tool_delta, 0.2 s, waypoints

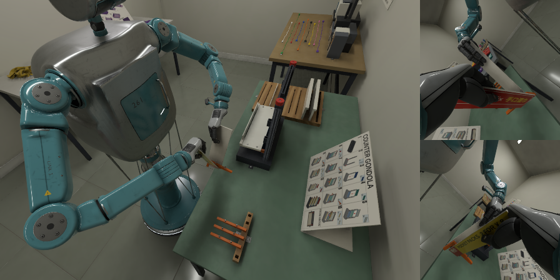R -68 600 478, 28 89 36, 39 -45 80, 0, tips 16 37 124, 24 52 125, 7 51 125. L -2 641 583, 10 94 -33, 35 28 89, 0, tips 15 -38 125, 24 -52 126, 7 -54 125. Base. Camera 1600, -4 74 67, 100 5 0

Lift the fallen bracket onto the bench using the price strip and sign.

R501501500499500500500t502519492i499496498m499494497 L500499500501500500500t504478491i498509496m499509495 B509500500
